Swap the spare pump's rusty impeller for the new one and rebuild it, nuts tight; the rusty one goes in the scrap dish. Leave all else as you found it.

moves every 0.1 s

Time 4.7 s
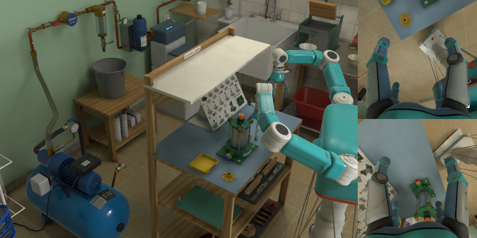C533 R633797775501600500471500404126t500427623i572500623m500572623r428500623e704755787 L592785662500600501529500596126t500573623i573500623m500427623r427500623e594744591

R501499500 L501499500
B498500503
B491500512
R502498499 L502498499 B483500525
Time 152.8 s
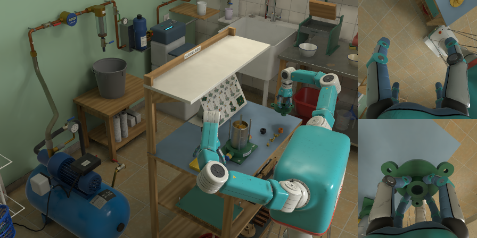C533 R657839803500600499563500423035t500476622i523500622m500525622r476500623e697768743 L532793616500600500546500589126t500573623i573500623m500427623r427500623e530757545

R529530524
R520537517
R512541510
R505535503e489514507
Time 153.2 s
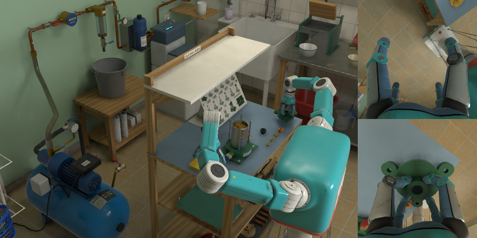C533 R665858810500600499563500423035t500476622i523500622m500525622r476500623e692776747 L532793616500600500546500589126t500573623i573500623m500427623r427500623e530757545

R502525500
R499513499
R501506498
R501500499i466501478m499465478r535501476
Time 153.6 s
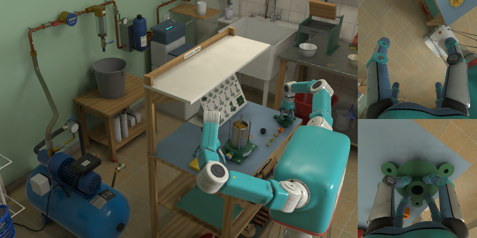C533 R665865810500600500563500423035t500476622i523500622m500525622r476500623e689780749 L532793616500600500546500589126t500573623i573500623m500427623r427500623e530757545

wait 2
Rt500522488i468501480m499466480r534501478
R501499499t500511495i483500492m499482493r518500492
Rt500499500i500500501m500500501r500500501
Rt500498500i501500500m500501500r499500500
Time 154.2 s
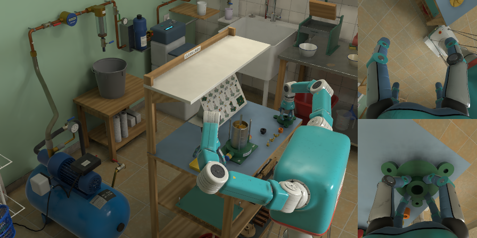C533 R665865810500600500563500423038t500474622i524500623m500526623r474500623e689780749 L532793616500600501546500589126t500573623i573500623m500427623r427500623e530757545

R501497499t500498500i502500500m500503500r498500500
R501490499t500497500i503500499m500503499r497500499
R499479498t500491500i510500499m500509499r491500499
R495464494t500482500i518500500m500516500r480500499
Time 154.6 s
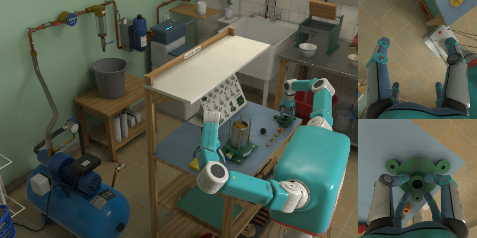C533 R664860810500600500563500423046t500470622i528500622m500529623r471500623e691778748 L532793616500600500546500589126t500573623i573500623m500427623r427500623e530757545

R489455489t500476501i525500501m500523501r476500500
R479457480t500474501i528500501m500527501r473500501
R471462473t500480500i523500500m500523500r479500500
R467466470i515500499
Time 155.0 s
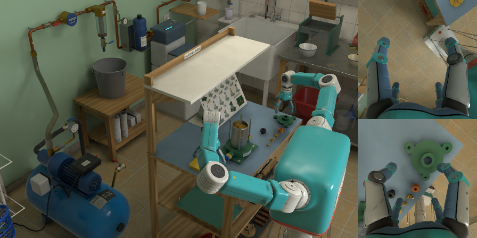C533 R656843802500600500564500423103t500441624i557500624m500557624r442500624e696770744 L532793616500600500546500589126t500573623i573500623m500427623r427500623e530757546

R465468469r494500499
R466469469t500498500
R466468469
R465468468
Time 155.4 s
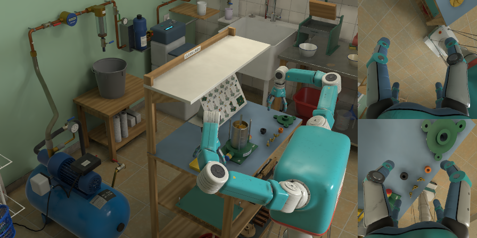C533 R639827786500600501563501423114t500436623i564500623m500564623r437500623e698766742 L532793616500600500546500589126t500573623i573500623m500427623r427500623e530757546

R465469469
R466469469
R466468469
R465469469
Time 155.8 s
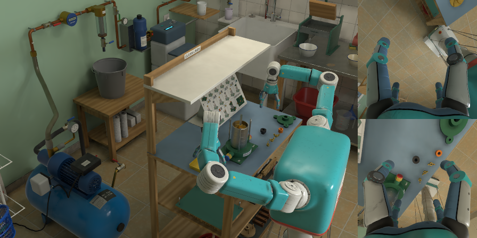C533 R624814772500600501563501423114t500436623i564500623m500564623r436500623e693766744 L532793616500600501546500589126t500573623i573500623m500427623r427500623e530757545

R465470469e476498508
R464474467e472496508
R462478465
R461485465
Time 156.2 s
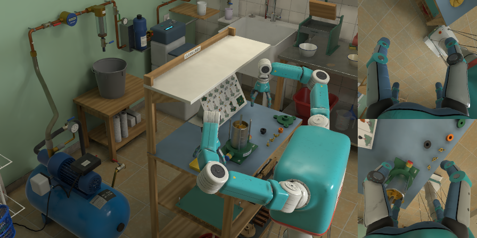C533 R608804757500600501563501423114t500436623i564500623m500564623r436500623e681765747 L532793616500600501546500589126t500573623i573500623m500427623r427500623e530757545

R459490464
R458494464
R459497464
R461499464
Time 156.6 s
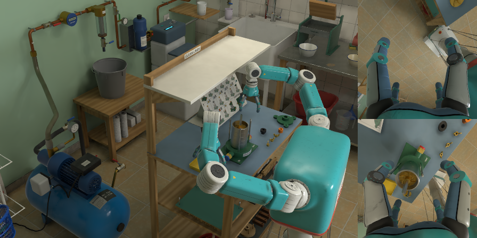C533 R591802741500600500563500423114t500436623i564500623m500564623r436500623e663766749 L532793616500600501546500589126t500573623i573500623m500427623r427500623e530757545

R465503468500501500500e462499497
R477516480e477502498
R489529490500500500500
R498531497
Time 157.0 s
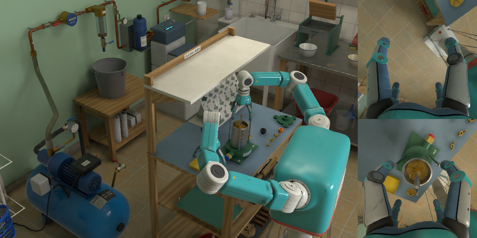C533 R582811733501600500563500422114t500436623i564500623m500564623r436500623e652767748 L532793616500600501546500589126t500573623i573500623m500427623r427500623e530757545

R500524499
R501512500
R501503499
hold
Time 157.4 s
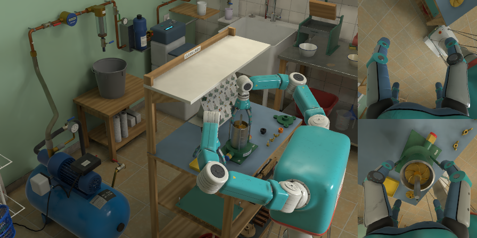C533 R582816733500600500563500422114t500436623i564500623m500564623r436500623e653770749 L532793616500600501546500589126t500573623i573500623m500427623r427500623e530757545

hold
R501505500t500506500i494500500m500495500r506500500
R501513501
R501519501
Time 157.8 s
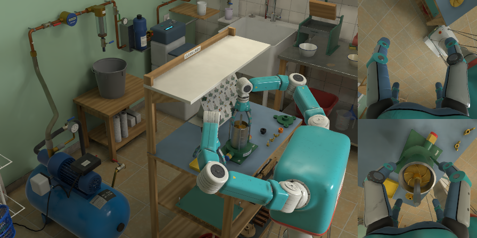C533 R582819733500600500563500422107t500440623i560500623m500560623r440500623e653771749 L532793616500600501546500589126t500573623i573500623m500427623r427500623e530757545

R501520500t500502500i494500500m500495500r506500500
R501516500i494500500m500495500r506500500
R501509500500500501500t500502500i494500500m500495500r506500500
R501504499t500503500i494500500m500495500r506500500
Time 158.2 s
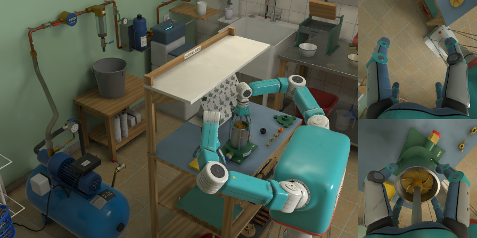C533 R582827733500600500563500422098t500443623i553500623m500555623r447500623e653774750 L532793616500600501546500589126t500573623i573500623m500427623r427500623e530757545

Rt500504500i494500500m500495500r506500500
Rt500504500i494500500m500495500r501500500
Rt500504500i494500500m500495500
Rt500504500i499500500m500499500
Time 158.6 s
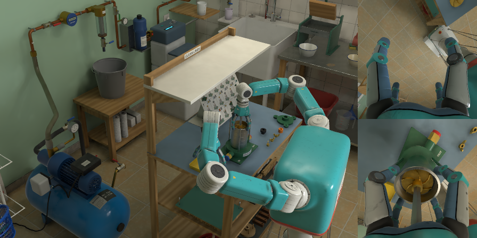C533 R582827733500600500563500422091t500447623i550500623m500551623r448500623e653774750 L532793616500600501546500589126t500573623i573500623m500427623r427500623e530757545

R501498500t500504500m500501500
Rt500504500
Rt500499500i499500500m500499500
Rt500506500i488500500m500488500r512500500
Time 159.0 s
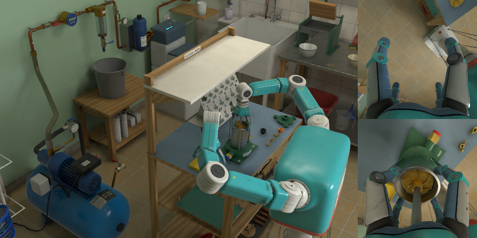C533 R582827733500600500563500422089t500449623i550500623m500552623r448500623e654774750 L532793616500600501546500589126t500573623i573500623m500427623r427500623e530757545

Rt500513499i478500498m500477498r523500498
R501494500t500519498i471500495m500471496r530500496
R501488500
R501474499
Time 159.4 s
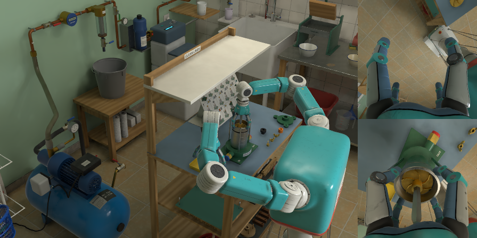C533 R582824733500600500563500422085t500451623i548500623m500549623r450500623e654773750 L532793616500600500546500589126t500573623i573500623m500427623r427500623e530757545

R501461499
R501450499
R501447499
R503449501
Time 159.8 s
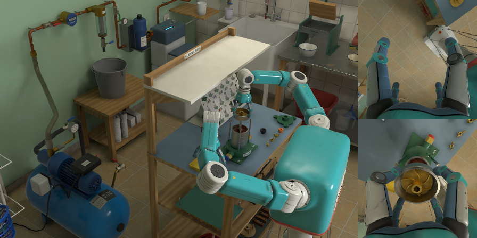C533 R582804734499600500563501422085t500451623i548500623m500549623r450500623e653767748 L532793616500600501546500589126t500573623i573500623m500427623r427500623e530757545

R507456506
R517472518
R527488530
R534496538
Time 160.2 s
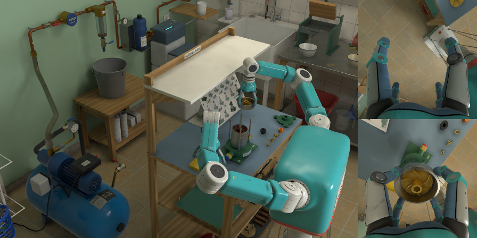C533 R590794744500600500563500422085t500451623i548500623m500549623r450500623e658763748 L532793616500600501546500589126t500573623i573500623m500427623r427500623e530757545

R535498540
R534501539e532499499
R534506539500500500500
R533514538
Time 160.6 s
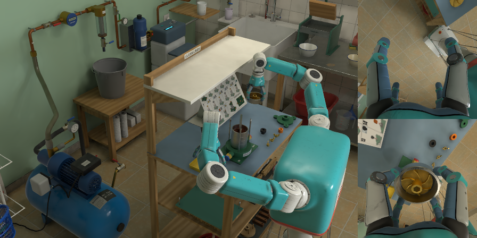C533 R604797762499600500563500422085t500451623i548500623m500549623r450500623e672764748 L532793616500600501546500589126t500573623i573500623m500427623r427500623e530757545

R531521536
R528528532
R525533529
R523536527
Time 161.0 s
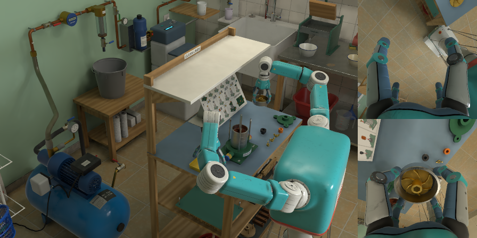C533 R615811776500600500563500422085t500451623i548500623m500549623r450500623e681767748 L532793616500600501546500589126t500573623i573500623m500427623r427500623e530757545

R523537527
R523537526
R523537526
R522537526
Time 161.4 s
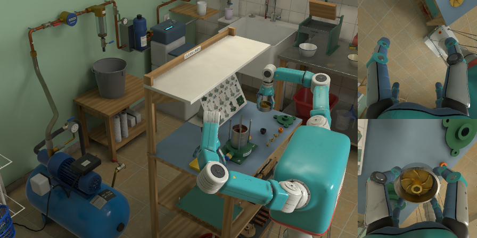C533 R625828788500600500563500422085t500451623i548500623m500549623r450500623e685770748 L532793616500600501546500589126t500573623i573500623m500427623r427500623e530757545

R522538526
R521538525
R520539523
R515543517
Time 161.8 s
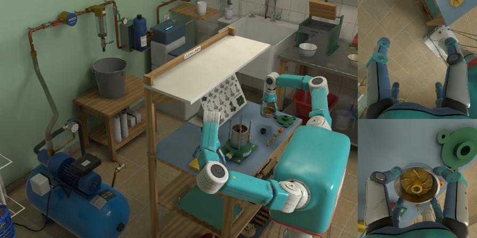C533 R633847799500600499563500422085t500451623i548500623m500549623r450500623e685776749 L532793616500600501546500589126t500573623i573500623m500427623r427500623e530757545

R509545510
R504539504
R501529501
R501517499
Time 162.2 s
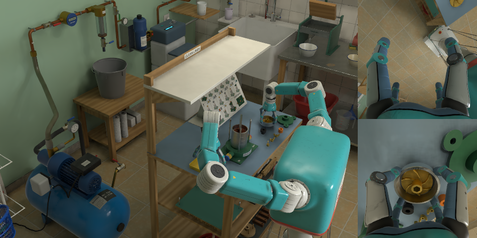C533 R634862801500600499563500422085t500451623i548500623m500549623r450500623e681783751 L532793616500600501546500589126t500573623i573500623m500427623r427500623e530757545

R501509499
R501503500i472499495r528499496
R500499500i472499495r528499496
Ri472499495r528499496
Ri472499495r528499496
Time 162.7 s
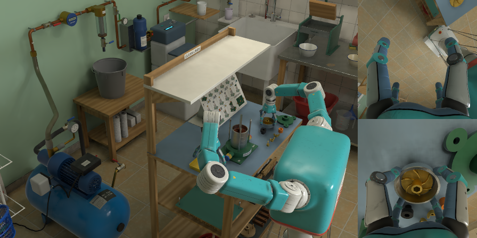C533 R635865801500600500563500422085t500451623i548500623m500549623r450500623e681784751 L532793616500600501546500589126t500573623i573500623m500427623r427500623e530757545

R500499499t500513499i479499497m500479498r522499498
Rt500505500i493500500m500493500r507500500
R500498499t500499500i501500500m500501500r499500500
Rt500498500i502500500m500502500r498500500
R501498500t500497500i503500500m500503500r497500500
R501494500t500496500i504500500m500504500r496500500
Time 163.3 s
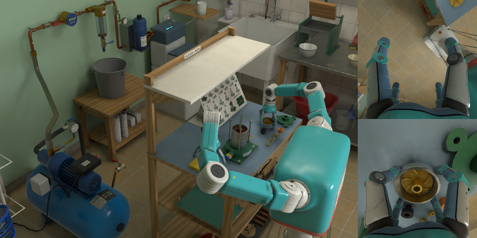C533 R635865801500600500563500422091t500448623i551500623m500552623r447500623e681784751 L532793616500600501546500589126t500573623i573500623m500427623r427500623e530757545

R501490499t500489500i512500500m500511500r489500500
R501489499t500486500i515500500m500514500r487500500e500491499
R501490499e500492499
R500493500e501497499
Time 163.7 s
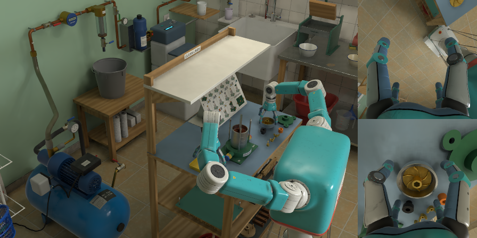C533 R634861801499600500563500422118t500434624i565500623m500566624r434500623e681781751 L532793616500600501546500589126t500573623i573500623m500427623r427500623e530757545

R501497500
hold
hold
Ri501500500
Rt500493498i507500498m500507498r493500498
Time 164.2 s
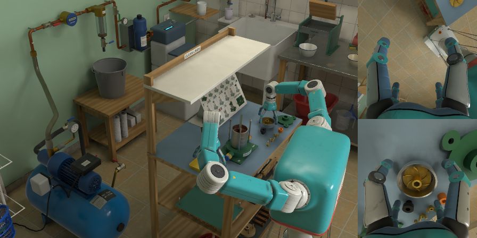C533 R635861801500600500563500422120t500433623i567500623m500567624r433500623e681781751 L532793616500600501546500589126t500573623i573500623m500427623r427500623e530757545

Rt500480492i521500492m500520492r479500492
Rt500469482i532500482m500531482r468500482
Rt500470478i531500478m500531478r469500478
Ri520500482m500521482r480500482
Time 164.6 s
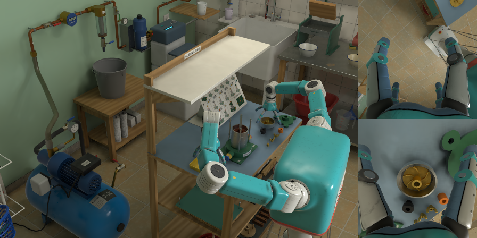C533 R635861801500600500563500422126t500401605i599500606m500598606r401500606e681781751 L532793616500600501546500589126t500573623i573500623m500427623r427500623e530757545

Rt500491491
hold
hold
R500489499t500501501i499500502m500496505r500500501
R498478497t500512509i490500508m500487510r509500507
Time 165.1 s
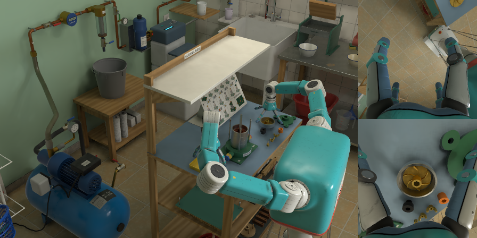C533 R634859801500600500563500422126t500396600i602500602m500603601r398500603e682781751 L532793616500600500546500589126t500573623i573500623m500427623r427500623e530757545

R493465490i489500509m500488510r510500508
R487456483498500500500t500507504i487500509m500489507r513500509
R482454476497500500500t500497495i488500509m500488508r512500509
R478457472497500500500t500497496i489500508m500489508r511500508
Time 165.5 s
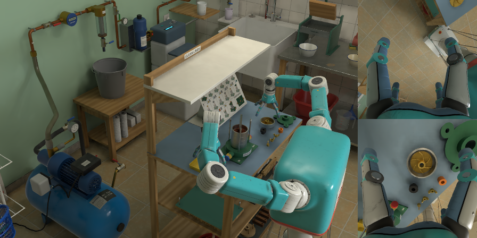C533 R630845796500600498563499422126t500409613i590500612m500590612r410500612e684775749 L532793616500600501546500589126t500573623i573500623m500427623r427500623e530757545

R477458471497500500500t500505503i495500504m500495504r505500504
R477457471497500501500t500510508i495500503m500496503r505500503
R477458471497500501500t500504502i494500503m500495502r507500503
R477458471497500500500t500507503i485500506m500485506r515500506
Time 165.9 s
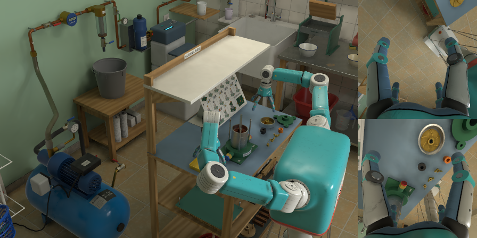C533 R619824781499600494563496422126t500415616i581500619m500581618r419500619e683770748 L532793616500600500546500589126t500573623i573500623m500427623r427500623e530757545

R476459470497500500500t500503502i497500502m500497502r503500502
R475461469497499500500t500509505i490500504m500490504r510500504
R472465468496500500500t500502502i507500497m500507497r493500497
R468471466496500501500e475493502
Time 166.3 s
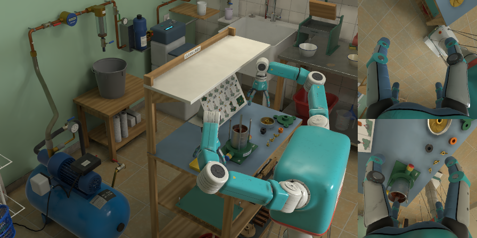C533 R608808767499599490563492423126t500421619i573500622m500573622r428500622e676768749 L532793616500600501546500589126t500573623i573500623m500427623r427500623e530757545

R464480464497500501500
R462487463497500500500r496500498
R461493463497500500500
R461498465497500501500
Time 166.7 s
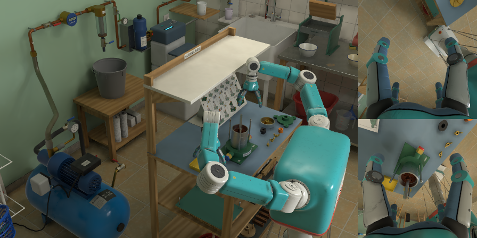C533 R594802753499599486563489423126t500419618i580500619m500580619r420500619e663767749 L532793616500600501546500589126t500573623i573500623m500427623r427500623e530757545

R470509473
R482520483
R492535492499500500500
R498545498
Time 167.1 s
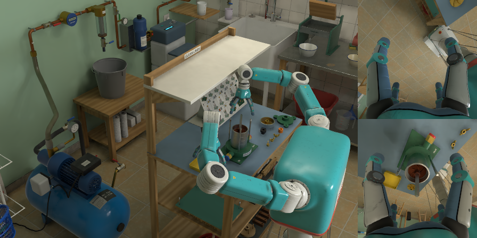C533 R583811742499599483563488423126t500419618i580500619m500580619r420500619e656770749 L532793616500600501546500589126t500573623i573500623m500427623r427500623e530757545

R501540500
R501526500
R501512500
hold
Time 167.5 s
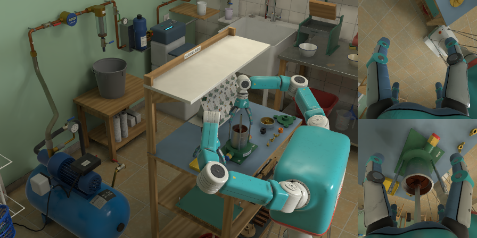C533 R583824742499598483563487423126t500419618i580500619m500580619r420500619e657775751 L532793616500600501546500589126t500573623i573500623m500427623r427500623e530757545

hold
hold
R501505500
R501513500
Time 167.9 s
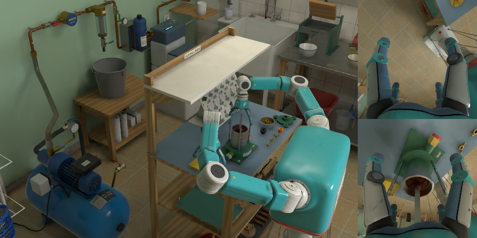C533 R583826742499598483563488423126t500419618i580500619m500580619r420500619e657775751 L532793616500600501546500589126t500573623i573500623m500427623r427500623e530757545

R501520499e502505501
R501522499e502506501
R501516500500500501500e501505501
R501510500
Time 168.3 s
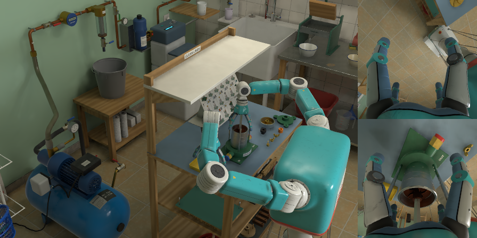C533 R583834742498598483563488424126t500419618i580500619m500580619r420500619e657778751 L532793616500600501546500589126t500573623i573500623m500427623r427500623e530757545

hold
hold
hold
Rt500509504i491500504m500492504r508500504
Rt500513504i487500504m500488504r512500504
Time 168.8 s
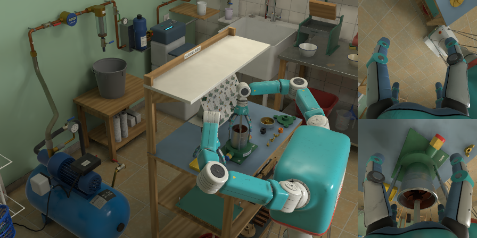C533 R583835742498598482563488424126t500420619i580500619m500580619r420500619e657778751 L532793616500600501546500589126t500573623i573500623m500427623r427500623e530757545

Rt500511504m500489504r512500504
Ri490500502m500490502r509500502
Rt500502501i487500501m500486501r502500501
Rt500502500i488500500m500498501
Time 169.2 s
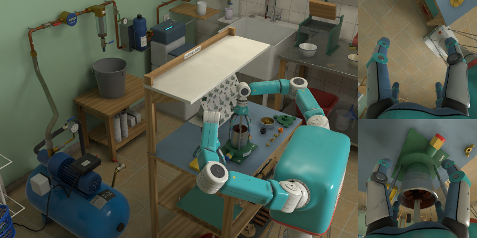C533 R583835742498598482563488424124t500432623i566500623m500569622r430500622e657778751 L532793616500600501546500589126t500573623i573500623m500427623r427500623e530757545

R501499500t500505500i489500500m500500501
Rt500510500i489500500
Rt500510500i488500500
Rt500508500i489500500
